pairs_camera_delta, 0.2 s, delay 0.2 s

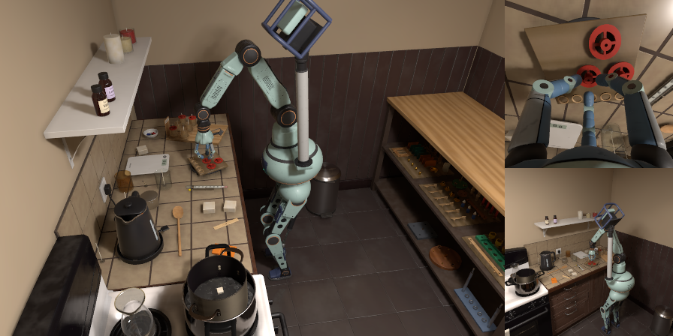R -240 -65 1929, 1 82 57, -11 57 -81, 25, tips 0 -21 147, 18 10 147, -18 10 146. Base. Camera 2034, -2 -82 -57

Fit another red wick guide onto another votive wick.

position x=+1 y=+15 z=+11 grip=+1 thumb thumb_x=+0 thumb_y=+0 thumb_z=+0 index index_x=+1 index_y=+0 index_z=+0 middle middle_x=+0 middle_y=+0 middle_z=+0 | base forward=+0 left=+0 turn_left=+0.0
